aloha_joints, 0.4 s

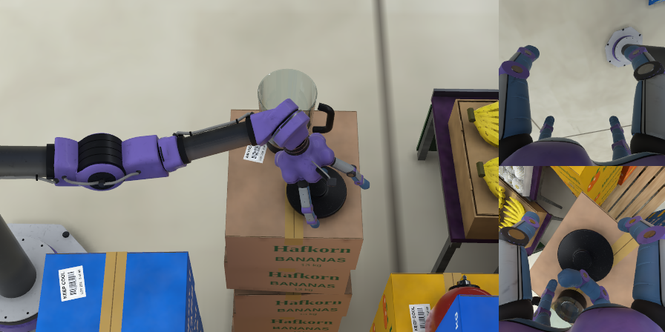R joints 69 20 32 33 -102 -131, 827 -555 1023, 26 -19 -95, -77 54 -32, 64, tips 0 -110 179, 97 0 179, 0 -26 114, -97 0 179. L joints -2 137 118 -71 81 -93, 444 405 1194, 0 0 -100, 0 -100 0, 195, tips 0 110 179, 110 0 179, 0 -110 179, -110 0 179. Camera 306 -1282 2646, 21 45 -87, 89 -45 -1
[-0.031, 2.386, 2.060, -1.232, 1.411, -1.619, 1.00, 0.000, 0.110, 0.179, 0.110, 0.000, 0.179, 0.000, -0.110, 0.179, -0.110, 0.000, 0.179, 1.206, 0.348, 0.562, 0.576, -1.776, -2.284, 0.33, 0.000, -0.110, 0.179, 0.097, 0.000, 0.179, 0.000, -0.026, 0.114, -0.097, 0.000, 0.179]

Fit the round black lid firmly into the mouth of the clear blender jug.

[-0.031, 2.386, 2.061, -1.233, 1.411, -1.619, 1.00, 0.000, 0.110, 0.179, 0.110, 0.000, 0.179, 0.000, -0.110, 0.179, -0.110, 0.000, 0.179, 1.187, 0.336, 0.545, 0.552, -1.729, -2.291, 0.33, 0.000, -0.110, 0.179, 0.098, 0.000, 0.179, 0.000, -0.026, 0.114, -0.098, 0.000, 0.179]
